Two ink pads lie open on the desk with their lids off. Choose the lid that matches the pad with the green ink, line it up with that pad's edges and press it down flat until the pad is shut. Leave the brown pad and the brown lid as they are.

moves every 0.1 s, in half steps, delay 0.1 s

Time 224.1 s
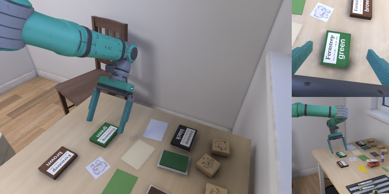C536 R456620366472577443411500545128e428519337

hold
R500500493
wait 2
R499498502
hold
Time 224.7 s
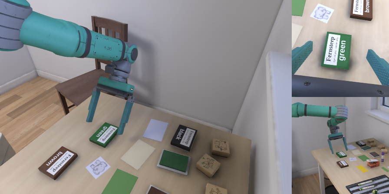C536 R456620365471577444411500546128e427519336

R501502496500500500460
R500510486
R499514480
R499518480
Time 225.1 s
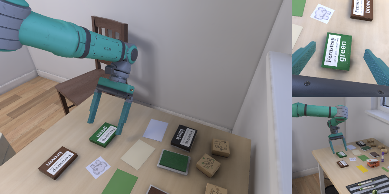C536 R456621364471577443411500546099e427519336

R500520486
R500518493
R500512497
hold
